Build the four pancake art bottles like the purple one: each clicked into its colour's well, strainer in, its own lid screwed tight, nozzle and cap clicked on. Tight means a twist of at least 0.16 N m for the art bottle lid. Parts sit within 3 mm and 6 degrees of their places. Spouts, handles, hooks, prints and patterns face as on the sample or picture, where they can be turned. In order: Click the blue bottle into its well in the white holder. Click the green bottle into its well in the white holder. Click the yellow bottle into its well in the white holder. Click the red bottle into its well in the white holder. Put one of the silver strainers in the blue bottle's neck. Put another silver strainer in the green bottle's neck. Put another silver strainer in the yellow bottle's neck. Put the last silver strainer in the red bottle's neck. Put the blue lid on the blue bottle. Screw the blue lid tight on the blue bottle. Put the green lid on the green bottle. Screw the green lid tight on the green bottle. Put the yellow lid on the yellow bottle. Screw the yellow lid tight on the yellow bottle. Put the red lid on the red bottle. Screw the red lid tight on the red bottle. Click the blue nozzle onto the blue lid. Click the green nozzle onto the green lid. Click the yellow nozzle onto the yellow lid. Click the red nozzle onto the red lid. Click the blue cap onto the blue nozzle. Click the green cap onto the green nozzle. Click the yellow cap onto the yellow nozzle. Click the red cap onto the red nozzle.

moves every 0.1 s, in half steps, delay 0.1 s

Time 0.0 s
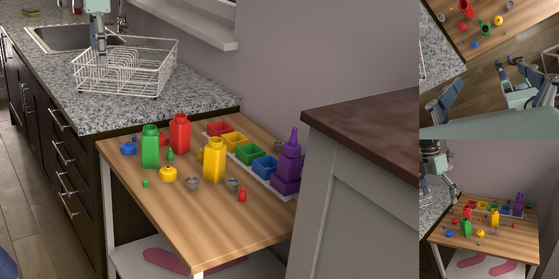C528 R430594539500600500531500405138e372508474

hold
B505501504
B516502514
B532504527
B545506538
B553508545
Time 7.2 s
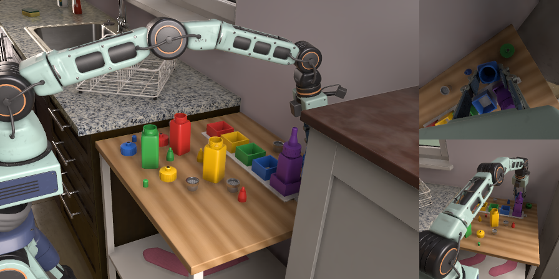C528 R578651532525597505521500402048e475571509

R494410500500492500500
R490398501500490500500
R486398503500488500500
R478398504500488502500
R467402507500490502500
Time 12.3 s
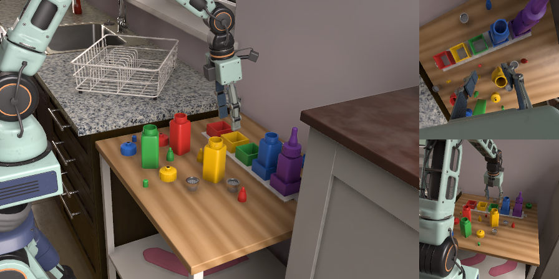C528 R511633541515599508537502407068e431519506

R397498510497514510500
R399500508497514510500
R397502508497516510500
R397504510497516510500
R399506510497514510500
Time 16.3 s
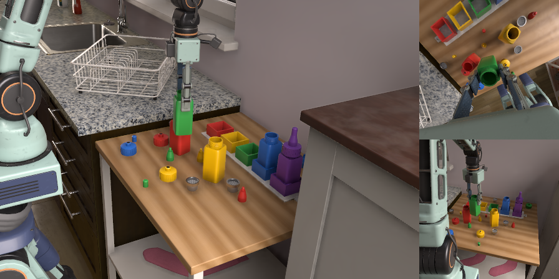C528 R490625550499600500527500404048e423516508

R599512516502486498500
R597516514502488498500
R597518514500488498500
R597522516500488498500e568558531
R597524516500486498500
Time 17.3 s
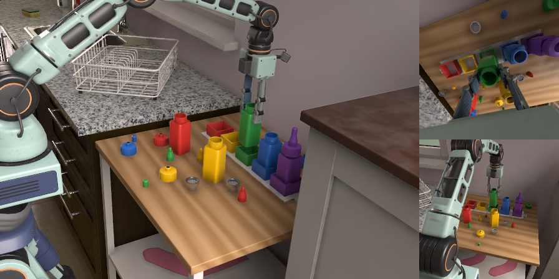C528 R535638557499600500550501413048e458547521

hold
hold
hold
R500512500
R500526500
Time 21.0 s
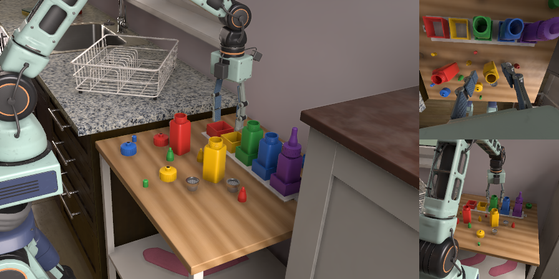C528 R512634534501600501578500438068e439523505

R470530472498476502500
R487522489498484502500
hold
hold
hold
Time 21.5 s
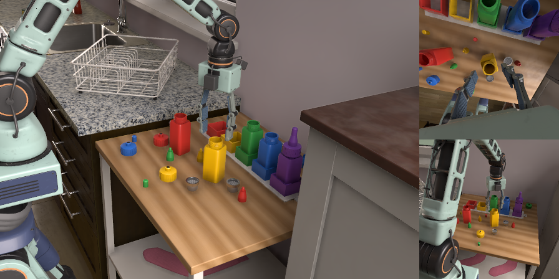C528 R508638530500600500585500448068e438522503

R502526500
R500552498
R500564498
R500556500
R500538500
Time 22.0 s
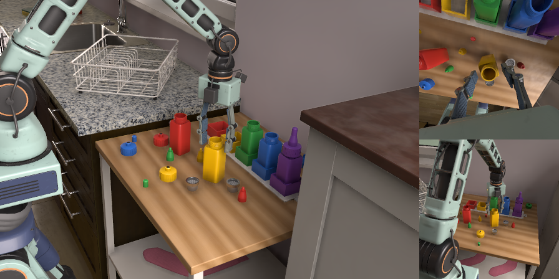C528 R508648530500600500585500448068e442525504

R500518500
R500504500
hold
R500500500500500500471
hold
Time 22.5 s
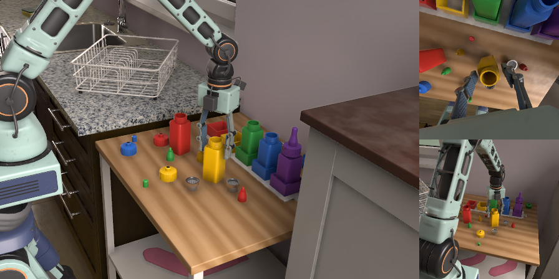C528 R508652530500600500585500448067e444526505

hold
hold
hold
hold
hold
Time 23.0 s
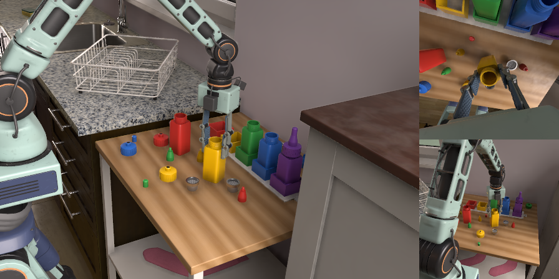C528 R508652530500600500585500448048e444526505

hold
R500480502500502500500
R502456504500506500500
R505432512500510500500
R508420523500514500500
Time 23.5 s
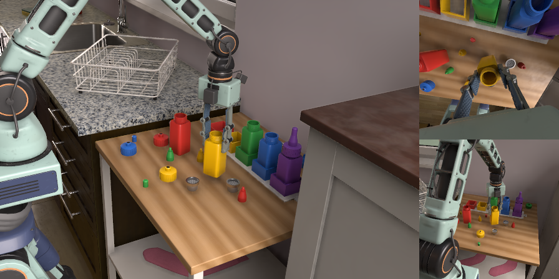C528 R508643531500600500583500444048e441524504

R515418539500514500500
R520422554500514500500
R525430566500516500500
R528438572500516500500
R530446579500516500500
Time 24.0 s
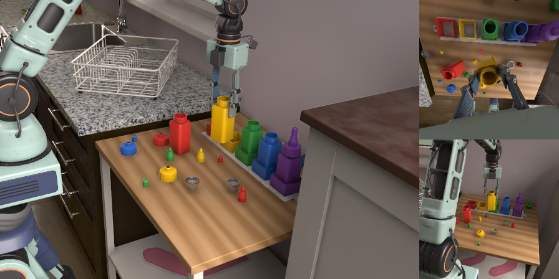C528 R514623546500600500574500433048e439524509

R531454585500516500500
R533470589502514500500
R533490591502514500500
R532526579500516498500
R525558564500516498500
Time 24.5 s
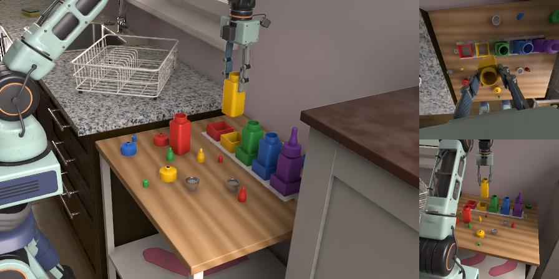C528 R521617567499600500565500424048e447535520

R517580543502514498500
R510586525502514498500
R505572510502516500500
R502552504502514500500
R502526500500508498500
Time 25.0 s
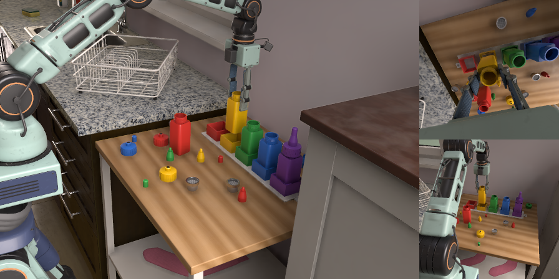C528 R525637576499600500552501414048e454548528

R500510500
R500500500500500500500
hold
R500500498
R500512500
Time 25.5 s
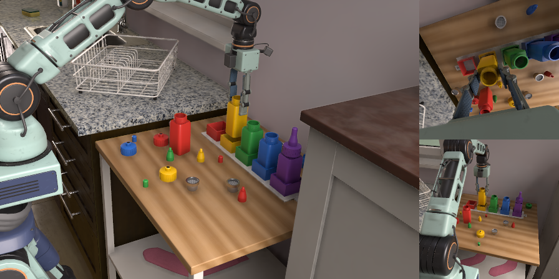C528 R525639576500600500551500414048e454548529

R500524502
R500540502
R500546500
R498542500
R500534500
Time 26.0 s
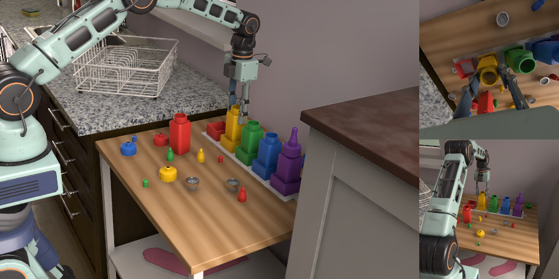C528 R525649576499600500551500414048e455551530

R498536500500500502500
R496540498498500504500
R496544498
R496542498
R498520500498496502500
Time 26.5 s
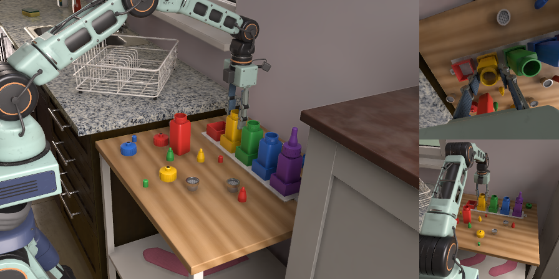C528 R525650576500600500551500414048e456553530

R500500500500492500500
R500496500
hold
hold
R500496500500492500513
hold
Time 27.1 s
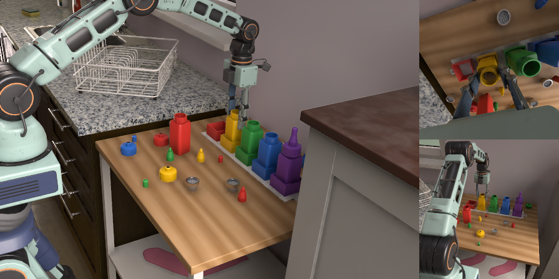C528 R525650576500600500551500414049e455552530

hold
R500500500
hold
hold
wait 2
R500476500
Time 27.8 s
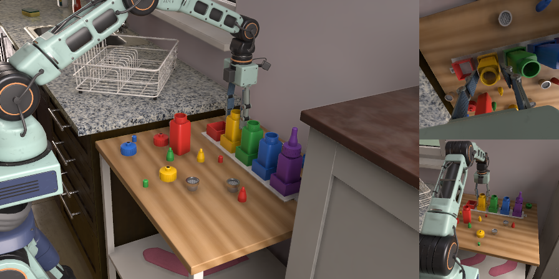C528 R525650576500600500554500416061e456552530

R496452500
R480432496500496500500
R458428493500494500500e457442489
R431444488500490500500
R407468483500488500504
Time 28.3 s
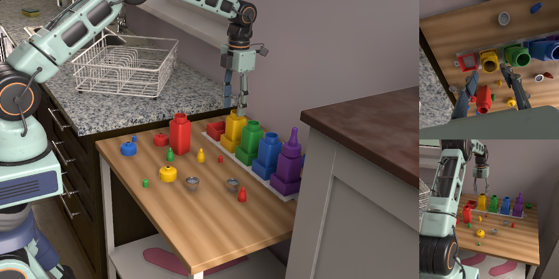C528 R520637575500600501556501417062e450543527

R395486480500488500500
R391494479498488502504
R393504481498488502500
R401514482498488502500
R427522484500488502500
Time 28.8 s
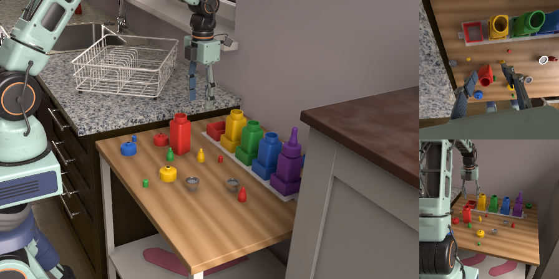C528 R490633570501600501566500425068e429522518

R453528490500488502500
R480522496
hold
hold
R500500500
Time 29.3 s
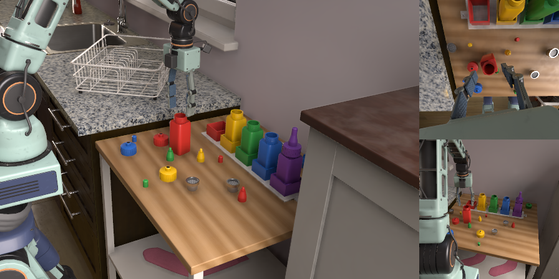C528 R482638568500600500571500429068e427521517

R500504500
R500526500
R500550500
R500562500
R500558500
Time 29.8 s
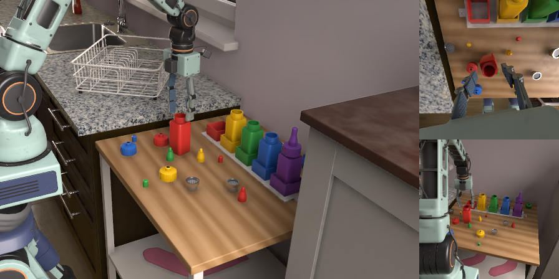C528 R482645568500600500571500429068e430524520

R500538498
R500518498
R500506500
hold
hold
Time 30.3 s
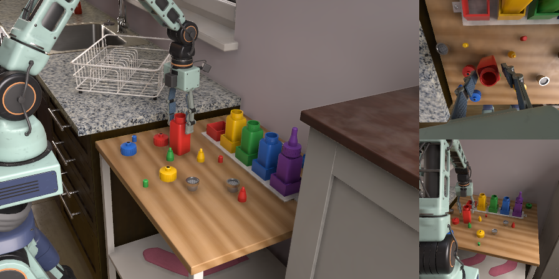C528 R482652568500600500571500429068e432526522

R500500500500500500471
hold
hold
hold
hold
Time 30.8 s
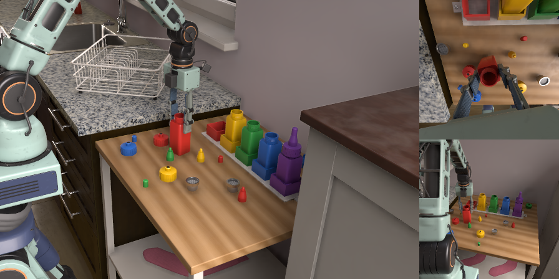C528 R482652568500600500571500429049e432526522

hold
hold
hold
R502480502
R508460507500502500500
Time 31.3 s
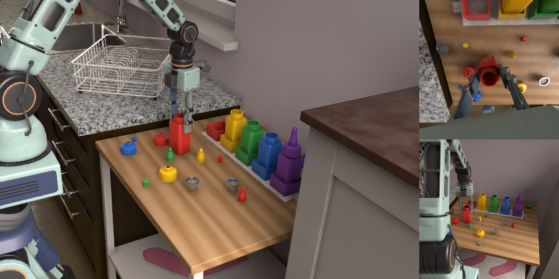C528 R482651568500600500571500429048e431525522

R526450522500508500500
R547452538500512500500
R562460551500512500500
R570466558500512500500
R571474560500514500500
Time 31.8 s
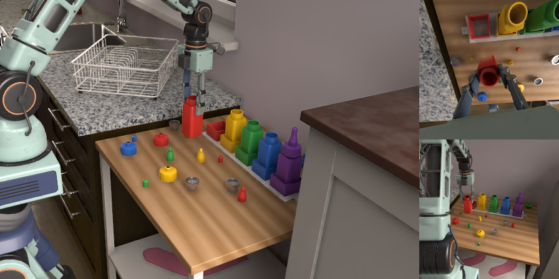C528 R494639578499600500564500423048e436530526

R573480562500514498500
R571488560502512498500
R566496557502512498500
R551510542502512498500
R532520529502512498500
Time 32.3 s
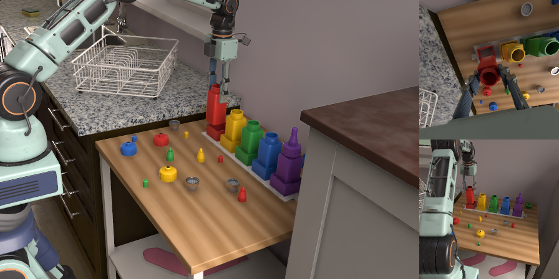C528 R512637593499600500554500416048e448549537

R515512513
R506504504
R500498500500500498500
hold
R500502500
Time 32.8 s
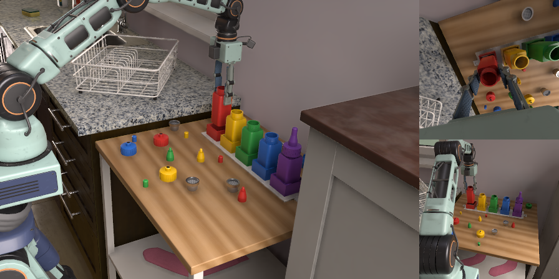C528 R514639595500600500551500414048e449552538

R502512500
R502524500
R500538500
R500546500
R500542500
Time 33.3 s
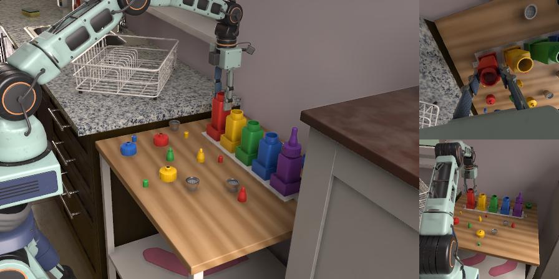C528 R514646595500600500551501414048e450554539

R500534500
R498536498498500500500
R498540496498500502500
R498542496
R498540498
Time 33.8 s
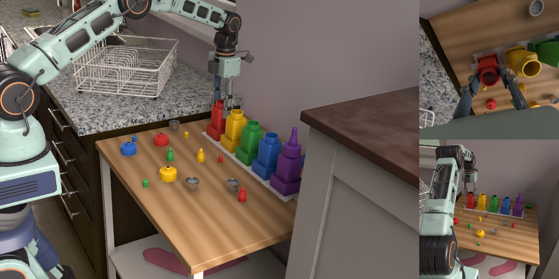C528 R514651595500600501551501414048e451557539

R498518498498496502500
R500498500498492500500
R500494500
hold
hold
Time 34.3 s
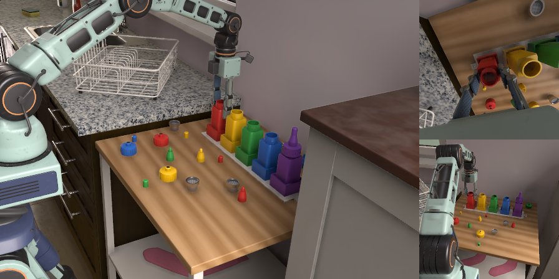C528 R514651595500600501551501414048e450556539

R500494500500492500513
hold
hold
R500502500
hold
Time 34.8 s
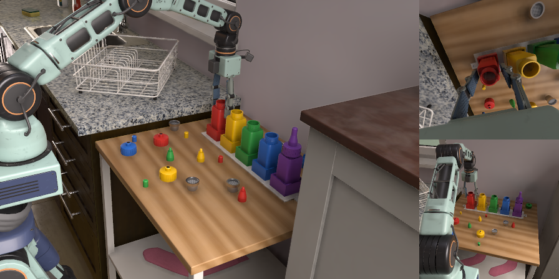C528 R514650595500600501554501416062e450555539

R500500500500500500500
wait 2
R500478500
R498454498
R497430486
R492424469
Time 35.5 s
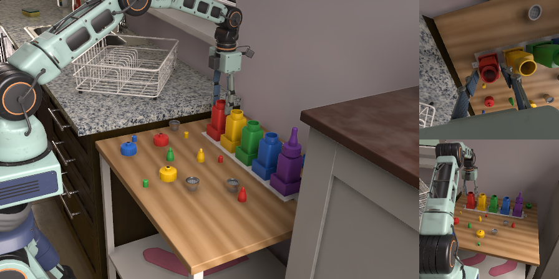C528 R513643595500600501554501416062e449551537

R485446439
R477478412500502500497
R474502400
R472514399498502502496
R474526402
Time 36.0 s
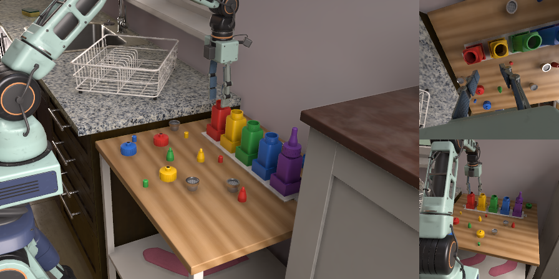C528 R508635574501600501553501415057e441532523

R474532400
R476534402
R474534404498502502500
R474538404
R475538406500502500500
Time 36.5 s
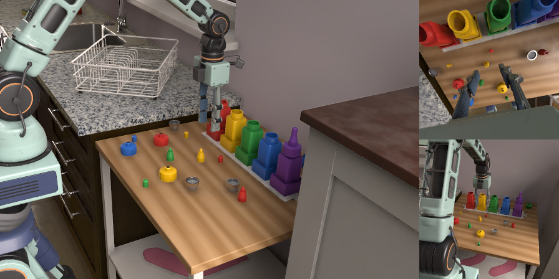C528 R502644548500600500552500415056e437524512

R475540406
R473542406
R475544410498502502500
R479546416
R485544439
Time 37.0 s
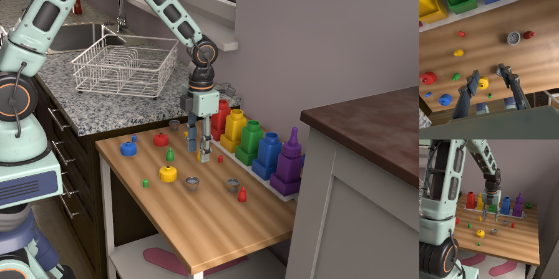C528 R496654525500600501551501414056e437521504

R489540461
R493524481
hold
hold
hold
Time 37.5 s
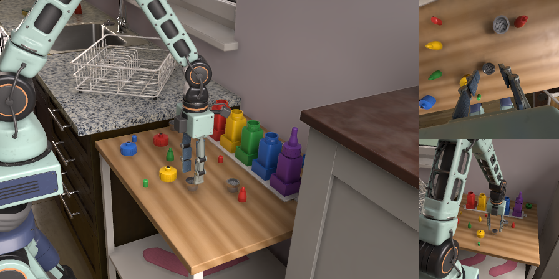C528 R493662515500600500551500414056e440523502

R502514502
R502526502
R502524500
R500512500
R500504500
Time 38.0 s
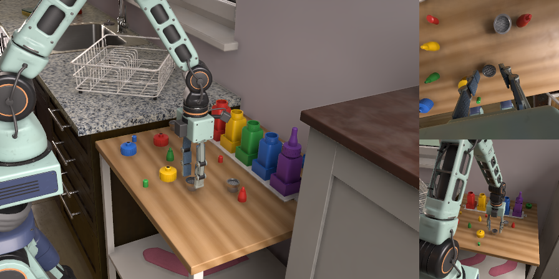C528 R493666515499600500551500414056e443525503

hold
R500500500500500500474
hold
hold
hold
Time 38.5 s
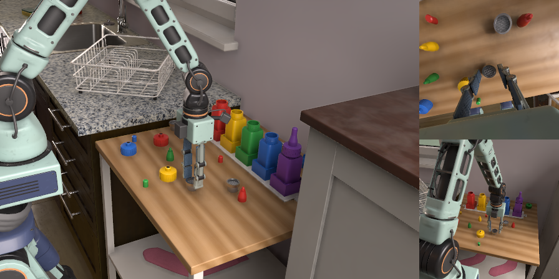C528 R493666515500600500551500414042e443525503

hold
hold
R500500500500500500492
hold
hold
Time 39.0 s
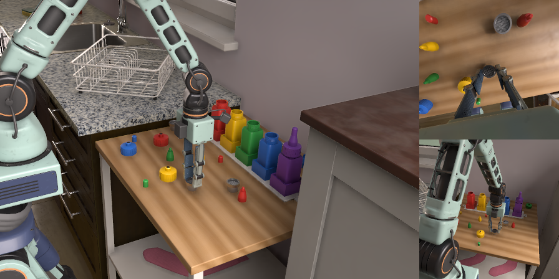C528 R493666515500600500551500414036e443525503

hold
hold
R504480500
R512460505
R529442512
R549436520e487494507
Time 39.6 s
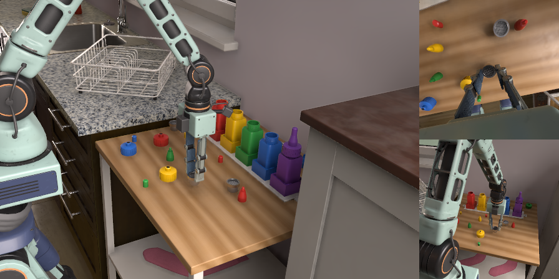C528 R496659516500600500551500414036e440523502

R566434527
R574438532
R578442532
R578446532
R580448532
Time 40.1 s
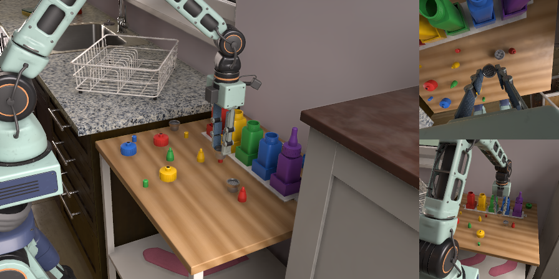C528 R514643524499600500551500414036e442525505

R582450535
R584450535
R584454535
R586464535
R582476535
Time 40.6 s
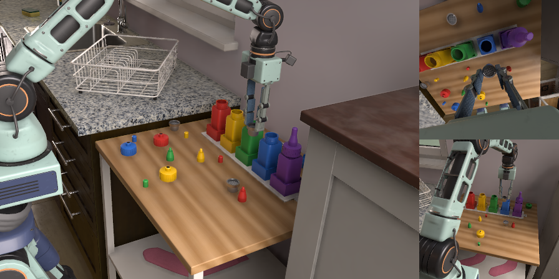C528 R538629534499600500551500414036e457539510

R560500527
R539520517
R519518508
hold
hold
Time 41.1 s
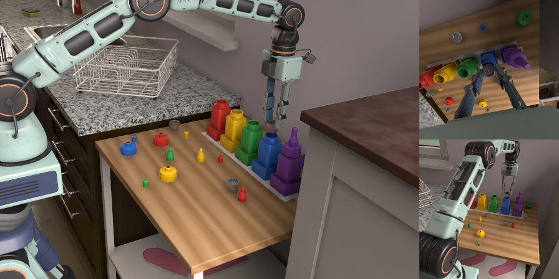C528 R548631538499600500551501414036e465551512

hold
R500512500
R500522498
R500530500
R500532500
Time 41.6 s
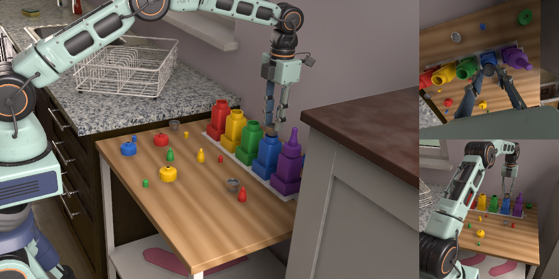C528 R547635538499600500551501414036e465551512

R500526500
R500514500500500500520
hold
R500502500
hold
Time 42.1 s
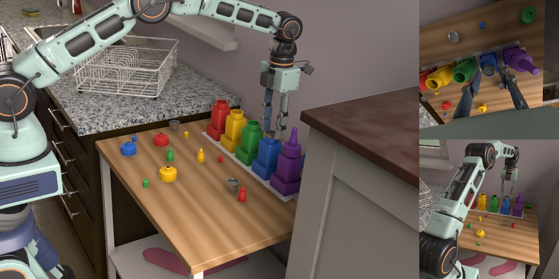C528 R547639538499600500551501414057e465552512

hold
hold
R494484496500496500500
R487472489500488500500
R468488471500478500500
R449518456500470500500
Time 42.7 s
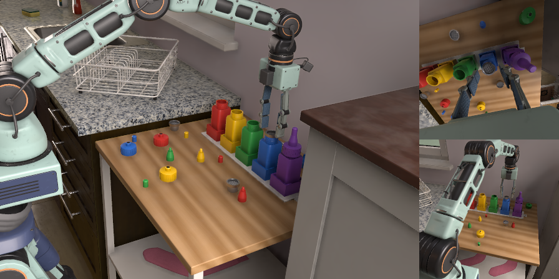C528 R545635537500600500556500417056e462546510

R440540449500466500500
R438550449500464500500
R442556451500466500500
R444560453500466502500
R449560458500466502500
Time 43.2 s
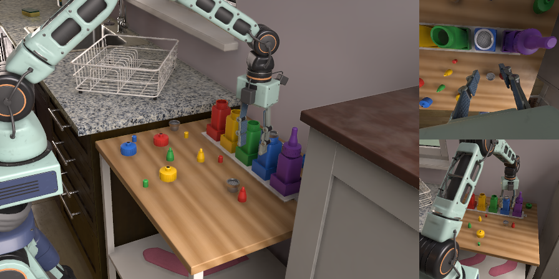C528 R530647523500600501579500439056e455534502

R455562462500466500500
R470552474500468500500
R483542487498468502500
R494524494498480502500
R498508500
